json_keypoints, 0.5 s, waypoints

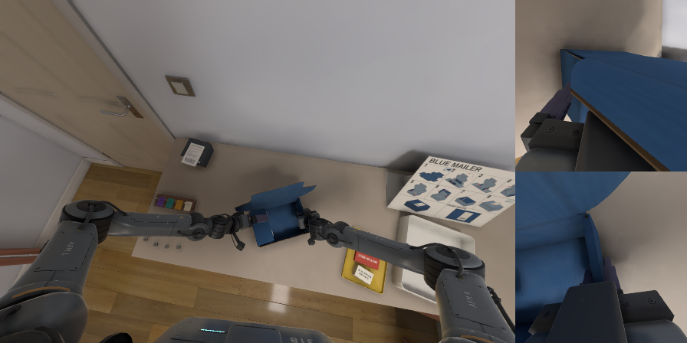R 383 -195 891, 42 15 -89, 33 -94 0, 14. L 316 17 975, 23 -67 -70, 23 -66 71, 94. Base. Head 5 69. Camera 216 5 1841, 36 3 -93, 9 -100 0
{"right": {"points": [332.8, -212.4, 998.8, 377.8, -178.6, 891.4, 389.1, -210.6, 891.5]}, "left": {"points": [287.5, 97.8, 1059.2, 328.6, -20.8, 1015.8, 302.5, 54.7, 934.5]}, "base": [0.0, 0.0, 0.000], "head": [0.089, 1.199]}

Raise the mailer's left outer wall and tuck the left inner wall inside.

{"right": {"points": [329.5, -212.5, 993.2, 378.3, -180.8, 887.4, 387.3, -206.5, 887.4]}, "left": {"points": [286.9, 98.4, 1058.3, 323.8, -7.9, 1001.7, 306.2, 42.7, 947.0]}, "base": [0.0, 0.1, 0.000], "head": [0.092, 1.199]}
